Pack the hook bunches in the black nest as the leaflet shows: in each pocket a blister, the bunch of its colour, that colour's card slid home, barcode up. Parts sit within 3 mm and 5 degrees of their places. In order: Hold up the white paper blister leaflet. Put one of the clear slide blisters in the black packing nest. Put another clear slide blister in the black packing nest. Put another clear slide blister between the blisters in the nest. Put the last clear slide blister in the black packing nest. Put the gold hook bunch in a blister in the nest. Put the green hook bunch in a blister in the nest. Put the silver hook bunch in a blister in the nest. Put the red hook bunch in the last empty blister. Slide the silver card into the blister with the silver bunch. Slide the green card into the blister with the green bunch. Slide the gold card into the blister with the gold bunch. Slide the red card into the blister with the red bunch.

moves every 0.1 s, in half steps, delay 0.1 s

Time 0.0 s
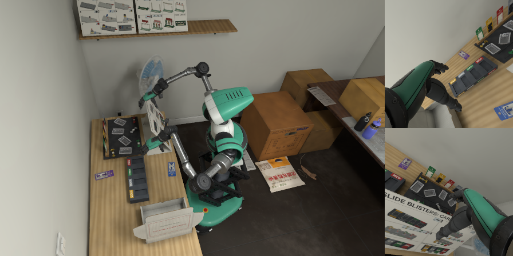C546 R445811598500600499401500489096t515488623i521606624m504606625r487607622l472604602e537763654 L464807493501600500599500511096t515512623i521394624m504394625r487393622l472396602e532797434

hold
E509500
E531500
E564500
E597500
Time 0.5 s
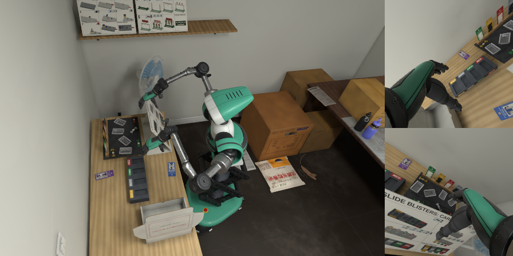C546 R445811598500600499401500489096t515488623i521606624m504606625r487607622l472604602e537763654 L464807493501600500599500511096t515512623i521394624m504394625r487393622l472396602e532797434

E624501
E639501
E642501
E632500
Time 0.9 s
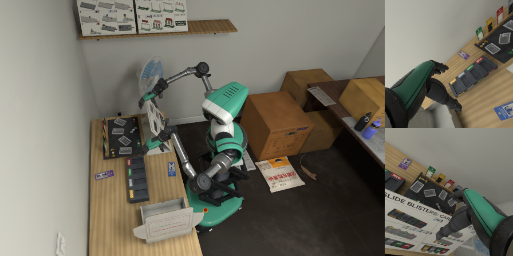C546 R445811598500600499401500489096t515488623i521606624m504606625r487607622l472604602e537763654 L464807493501600500599500511096t515512623i521394624m504394625r487393622l472396602e532797434

E609500
E576500
hold
hold
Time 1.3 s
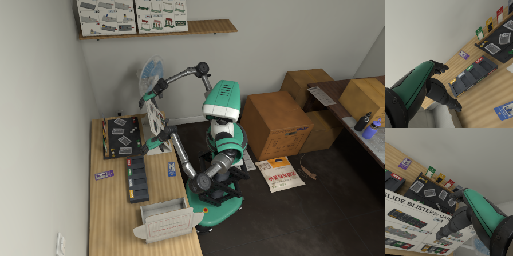C546 R445811598500600499401500489096t515488623i521606624m504606625r487607622l472604602e537763654 L464807493501600500599500511096t515512623i521394624m504394625r487393622l472396602e532797434

hold
hold
hold
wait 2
R501478496 L494502522509496493500t500495501i500505501m500505500r500505500l500503502
